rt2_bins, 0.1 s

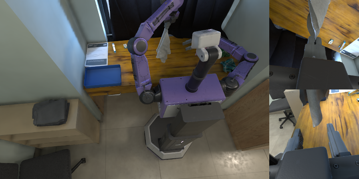R 530 -130 214, -15 96 -23, 99 15 0, 50. L 513 60 446, 18 6 -98, -32 95 -1, 2. Base. Camera -342 318 1179, 47 0 -88, -8 -100 -4

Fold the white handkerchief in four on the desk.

0 128 129 128 129 129 129 119 127 128 128 128 128 122 255 128 128 128
